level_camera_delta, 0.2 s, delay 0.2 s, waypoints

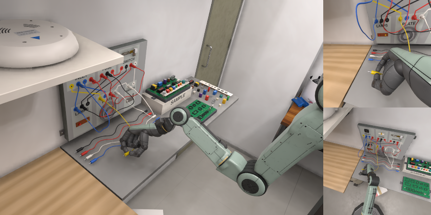R -40 720 714, -36 75 -56, -76 12 64, 0, tips 22 42 129, 25 67 131, 8 53 81, -14 49 73. Base. Camera 790, 7 55 83, 99 -13 0

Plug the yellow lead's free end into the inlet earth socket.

R473417492450536503500t500505498i501494497m500501497r500502496 B500500500
